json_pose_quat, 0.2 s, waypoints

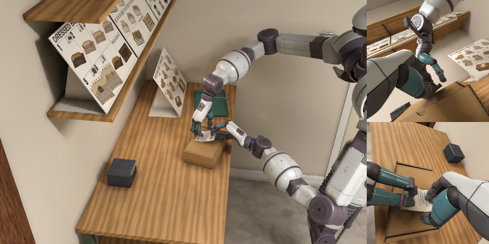R 684 -174 947, -16 -16 -97, 72 66 -23, 40, tips 21 28 153, 30 88 155, 6 88 154. L 630 -137 956, 80 -35 -48, -45 18 -88, 0, tips 22 -50 152, 31 -64 154, 5 -64 153. Base. Camera 699 1495 2149, 5 -82 -57, -100 -5 0
{"right": {"position": [0.684, -0.174, 0.947], "rotation": [0.043, -0.400, -0.910, 0.105], "gripper": 0.040, "thumb": [0.021, 0.028, 0.153], "index": [0.030, 0.088, 0.155], "middle": [0.006, 0.088, 0.154]}, "left": {"position": [0.630, -0.137, 0.956], "rotation": [0.275, -0.474, 0.719, -0.428], "gripper": 0.000, "thumb": [0.022, -0.050, 0.152], "index": [0.031, -0.064, 0.154], "middle": [0.005, -0.064, 0.153]}, "base": [0.000, 0.000, 0.000]}

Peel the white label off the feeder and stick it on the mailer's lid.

{"right": {"position": [0.684, -0.173, 0.936], "rotation": [0.042, -0.400, -0.910, 0.104]}, "left": {"position": [0.630, -0.138, 0.956], "rotation": [0.278, -0.479, 0.716, -0.426], "thumb": [0.023, -0.057, 0.149], "index": [0.030, -0.055, 0.151], "middle": [0.006, -0.062, 0.153]}}
